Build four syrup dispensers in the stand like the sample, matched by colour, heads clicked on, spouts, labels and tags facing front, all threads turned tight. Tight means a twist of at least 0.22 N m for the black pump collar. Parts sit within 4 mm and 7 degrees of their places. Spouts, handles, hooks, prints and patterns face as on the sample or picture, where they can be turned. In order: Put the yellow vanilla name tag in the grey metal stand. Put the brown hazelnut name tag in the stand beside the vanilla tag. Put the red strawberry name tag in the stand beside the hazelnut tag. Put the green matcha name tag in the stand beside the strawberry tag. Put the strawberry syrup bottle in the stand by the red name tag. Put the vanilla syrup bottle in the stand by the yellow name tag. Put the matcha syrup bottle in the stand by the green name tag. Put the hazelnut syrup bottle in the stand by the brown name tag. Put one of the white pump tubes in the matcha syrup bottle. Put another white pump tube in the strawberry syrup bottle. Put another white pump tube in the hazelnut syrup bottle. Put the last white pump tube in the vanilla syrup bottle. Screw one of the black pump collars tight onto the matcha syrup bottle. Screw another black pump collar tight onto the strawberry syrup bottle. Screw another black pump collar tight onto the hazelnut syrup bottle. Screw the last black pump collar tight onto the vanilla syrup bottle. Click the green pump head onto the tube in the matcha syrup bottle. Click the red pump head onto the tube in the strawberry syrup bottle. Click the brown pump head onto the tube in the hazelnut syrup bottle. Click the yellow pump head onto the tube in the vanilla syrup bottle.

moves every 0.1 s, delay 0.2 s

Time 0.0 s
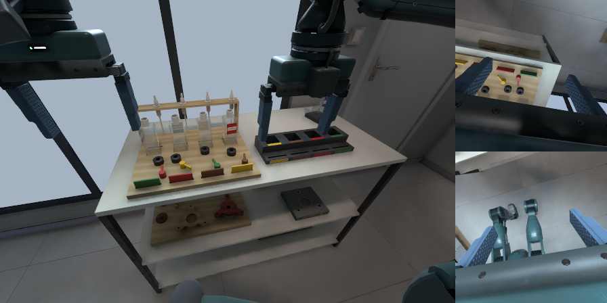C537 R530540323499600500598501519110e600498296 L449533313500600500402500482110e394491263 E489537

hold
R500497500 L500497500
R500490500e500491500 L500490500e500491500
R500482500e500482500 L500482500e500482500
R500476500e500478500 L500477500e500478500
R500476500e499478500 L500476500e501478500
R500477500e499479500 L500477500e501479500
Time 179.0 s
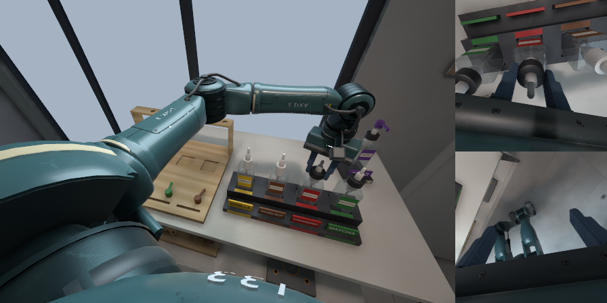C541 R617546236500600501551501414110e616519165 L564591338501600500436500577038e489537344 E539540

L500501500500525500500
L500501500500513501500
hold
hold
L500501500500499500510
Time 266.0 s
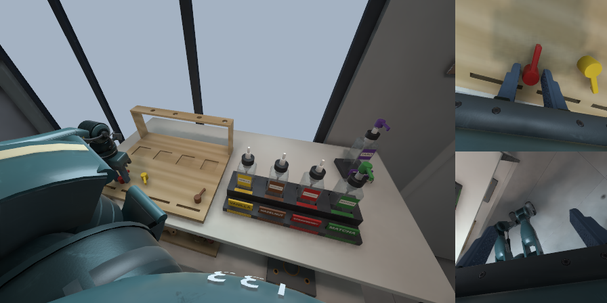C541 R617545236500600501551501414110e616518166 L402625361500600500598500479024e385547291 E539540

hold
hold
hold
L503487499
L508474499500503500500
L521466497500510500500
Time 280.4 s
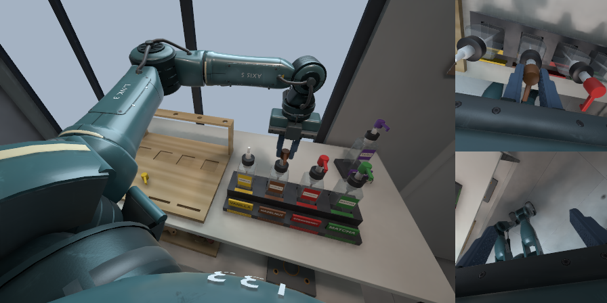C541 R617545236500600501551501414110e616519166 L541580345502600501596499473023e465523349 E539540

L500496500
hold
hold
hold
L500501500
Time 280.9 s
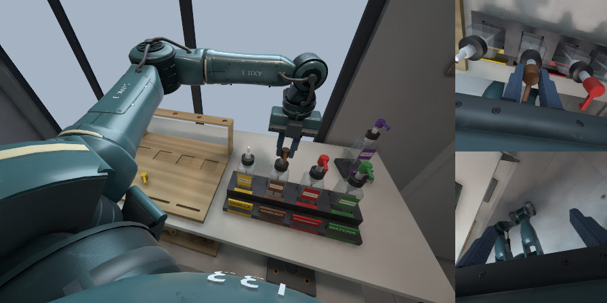C541 R617545236500600501551501414110e616518166 L540579345501600500596499473023e465522348 E539540

L500503500500500500513
hold
hold
hold
hold
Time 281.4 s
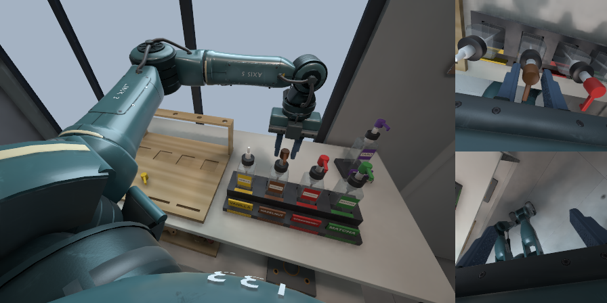C541 R617545236500600501551501414110e616519166 L540579345501600500596499473036e465523348 E539540

hold
L500488500
L498475500
L490471501500499500500
L479475504500498500500
L463487507499495500500
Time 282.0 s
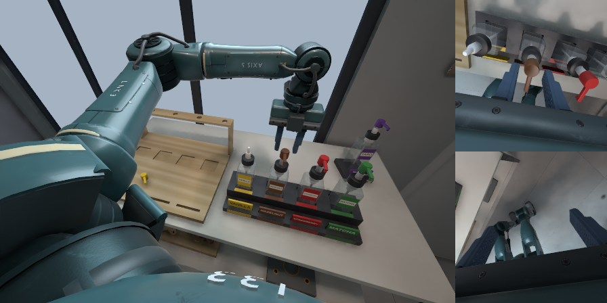C541 R617545236500600501551501414110e615519166 L539571345501600500596499473036e463520347 E539540

L450500509499492500500
L442510510500491501500e444508494
L440516510500490501506
L440519509500489500500
L441521509500489500500
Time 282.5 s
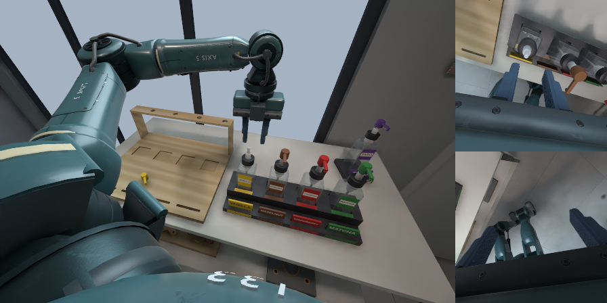C541 R617545236500600501551501414110e616519166 L508573350501600500599499490042e437523345 E539540

L441521510500489501500
L441521510500490501500
L442521510500490500500
L441521510500489500500
L441521510500489501500
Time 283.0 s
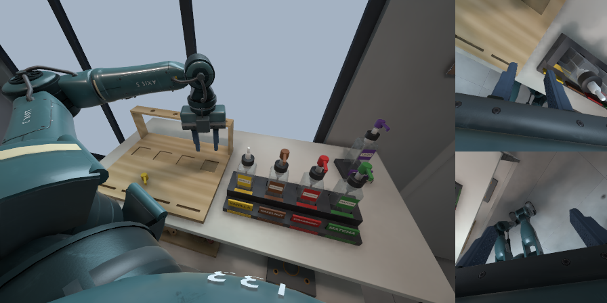C541 R617545236500600501551501414110e616519166 L479583355501600500600499508042e408534330 E539540

L442521510500489501500e471516462
L442521510500489501500
L442522510500490500500
L442525509500490500500
L444529509500489501500e487508472
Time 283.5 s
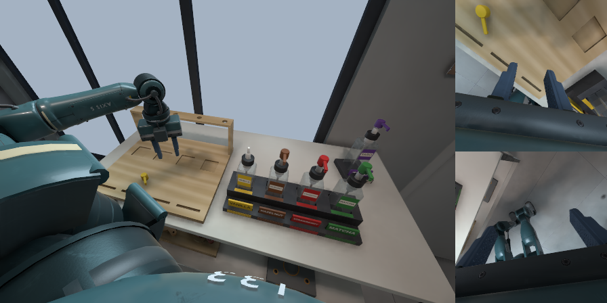C541 R617545236500600501551501414110e616519166 L447595361501600500596499528042e391542309 E539540

L451534509500490501500
L460537508500492500500
L474534504
L488526501501499501500
L497514501
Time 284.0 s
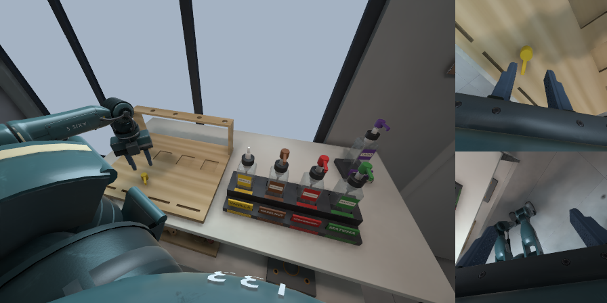C541 R617545236500600501551501414110e616519166 L423613365501600499590499543042e387544300 E539540

hold
L501500500
hold
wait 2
L500510500500498500500e501502502
L500519500e502503504
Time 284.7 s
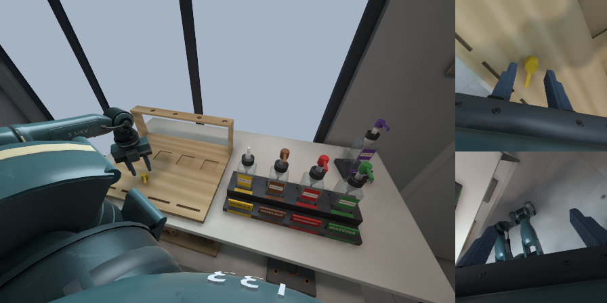C541 R617545236500600501551501414110e616519166 L422617365500600500590500543042e387543300 E539540

L500520501500499500500
L500515501
L500508500
L500503500
hold
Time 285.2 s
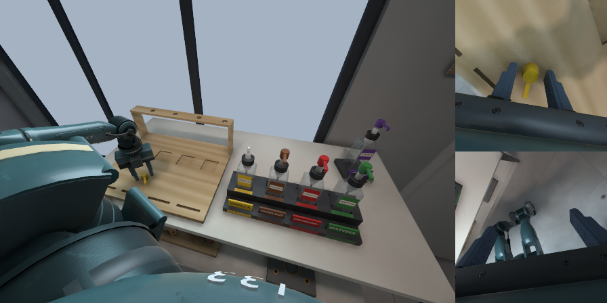C541 R617545236500600501551501414110e616519166 L422625365500600500590500545042e388544302 E539540

L500500500500500500460
L500500500500500500460
L500500499500500500460
L500500499500500500467
hold
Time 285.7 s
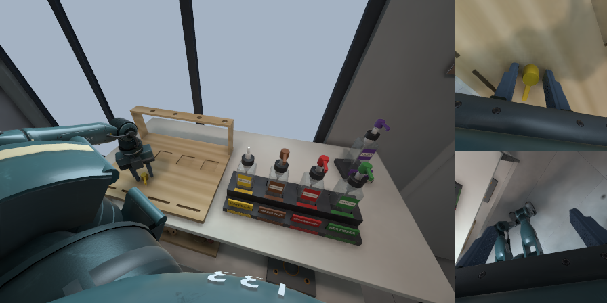C541 R617545236500600501551501414110e616519166 L422625365500600500590500545029e388544302 E539540

hold
hold
hold
L504488500
L509476499500501500500
L523469497500505500500
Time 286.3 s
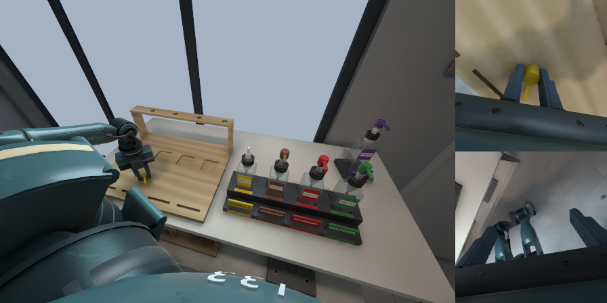C541 R617545236500600501551501414110e616519165 L423623365500600501589500545023e388544302 E539540

L536466495499508500500e503501507
L546466494499511500500
L550468494500513499500
L552470493500513500500
L553470492500513500500
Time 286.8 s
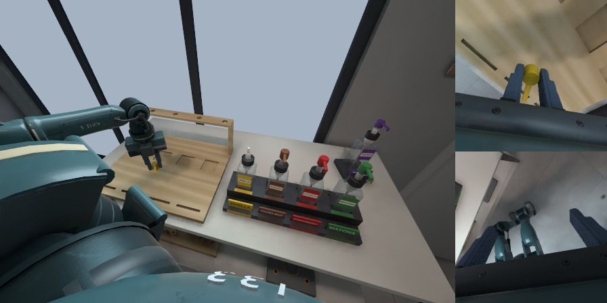C541 R617545236500600501551501414110e616519166 L442606362500600500596500529023e391543307 E539540

L553471493499513500500
L553472493499513499500
L553472493500513499500
L553472493500513500500
L553471493500513500500
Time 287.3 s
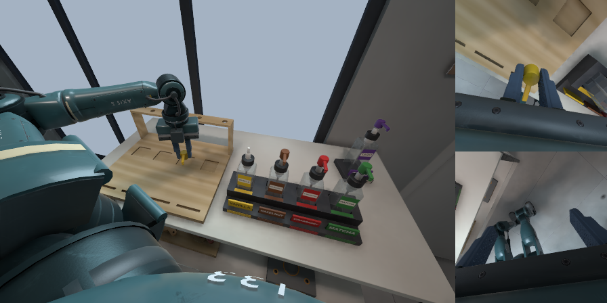C541 R617545236500600501551501414110e616519166 L472590358500600500600500505023e403536326 E539540

L553472493500513499500e541479529
L553473492500513500500e544476526
L554474493500512500500e548477523
L552480493500510499500e547481518
L547487494500509499500
